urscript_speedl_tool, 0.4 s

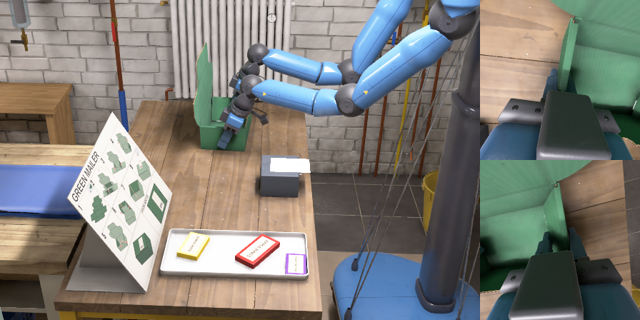R -27 958 1999, -40 92 5, 12 0 99, 35. L -55 980 1782, -41 91 4, 12 1 99, 13. Base. Camera 1008, 0 51 86, 100 0 0

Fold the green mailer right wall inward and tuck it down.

speedl(in_tool([-0.002, 0.036, 0.021, -0.25, 0.10, -0.11]), a=5) # right
rq_move(205) # right
speedl(in_tool([0.000, 0.000, 0.000, 0.00, 0.01, 0.00]), a=5) # left
rq_move(236) # left
set_base([0.000, 0.000, 0.003])
